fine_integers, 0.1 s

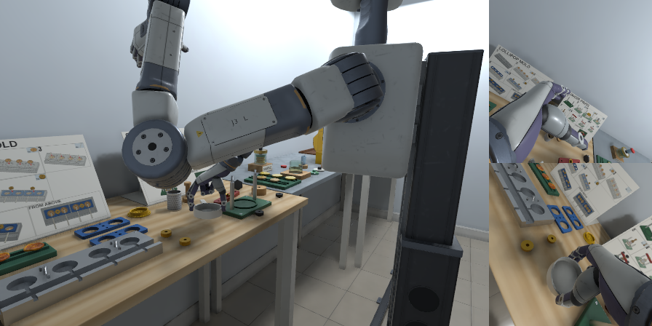R 459 72 69, 0 0 -100, 95 33 0, 80, tips 15 0 124, 24 95 125, 6 95 126, -9 40 61, -21 39 55. L 553 138 509, 24 -91 -34, -95 -29 9, 96, tips 15 12 123, 21 -106 124, 4 -106 125, -13 -107 122, -28 -104 102. Base. Camera 2 779 368, 42 -89 -19, -90 -43 1
45917,7192,6855,-18198,-25533,-17,8012,1483,-3,12435,2401,9490,12531,586,9528,12552,-936,3969,6098,-2052,3947,5520,55252,13757,50929,17243,-11915,11234,9600,1504,1197,12309,2112,-10565,12424,398,-10618,12530,-1256,-10690,12154,-2815,-10437,10222,0,0,0

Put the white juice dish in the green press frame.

45801,6251,10694,-20408,-23799,-23,6571,1525,2230,12427,2282,8390,12625,598,8371,12527,-988,3972,5823,-2062,3947,5345,55257,13769,50929,17245,-11914,11231,9600,1503,1195,12310,2112,-10563,12425,398,-10616,12531,-1257,-10692,12153,-2815,-10436,10223,-2,-5,-2
